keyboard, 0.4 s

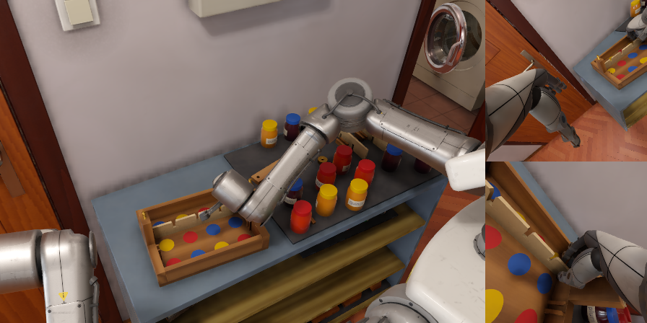R -13 891 796, 28 94 18, -41 -5 91, 16, tips 16 35 134, 26 67 135, 6 69 135, -11 46 60. L -316 679 426, 0 100 0, 35 0 -94, 104, tips 9 10 133, 25 -112 135, 7 -113 135, -11 -113 131. Base. Camera 944, 1 68 74, 100 -2 0

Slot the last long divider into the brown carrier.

R> r12 thumb 0 -1 1 middle 0 -1 0 ring 0 -3 11
